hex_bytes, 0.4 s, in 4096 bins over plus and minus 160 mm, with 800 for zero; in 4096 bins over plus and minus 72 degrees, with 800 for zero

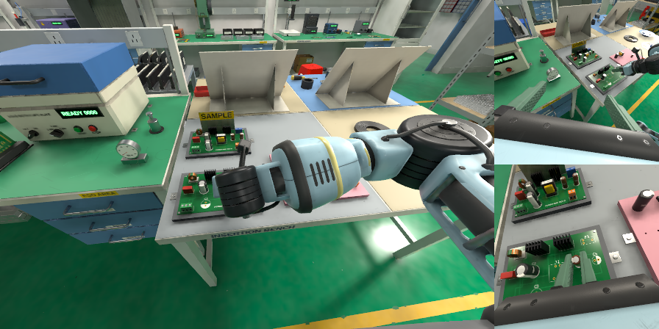R -29 374 303, -8 73 68, 99 0 12, 14. L -423 134 145, 44 52 73, 81 13 -58, 110. Base. Head -3 45. Camera 420, 0 71 70, 100 0 0

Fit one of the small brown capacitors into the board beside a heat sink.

7F07FA816800800800FFF800800800800800800000800800800800800
